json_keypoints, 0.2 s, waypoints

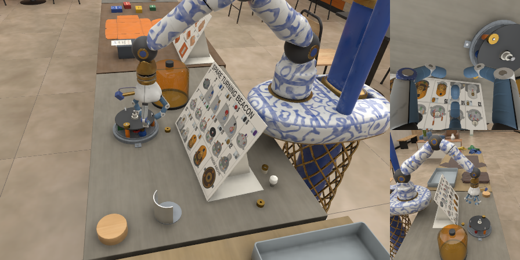R 579 14 136, 0 0 -100, -32 -95 0, 37, tips 0 -26 132, 23 13 133, -23 14 133. Base. Camera 635 848 722, -20 -77 -60, -97 23 4
{"arm": {"points": [578.2, 13.6, 256.0, 587.6, 40.5, 136.1, 569.5, -13.2, 136.0], "thumb": [0.0, -26.4, 132.1], "index": [22.7, 13.2, 132.7], "middle": [-22.5, 13.6, 132.6]}, "base": [0.0, 0.0, 0.000]}

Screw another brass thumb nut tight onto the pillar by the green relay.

{"arm": {"points": [544.4, 51.4, 279.8, 543.5, 79.4, 159.7, 541.9, 22.5, 159.9], "thumb": [0.0, -25.8, 132.1], "index": [23.0, 13.2, 132.9], "middle": [-21.9, 14.1, 132.5]}, "base": [0.0, 0.1, 0.000]}
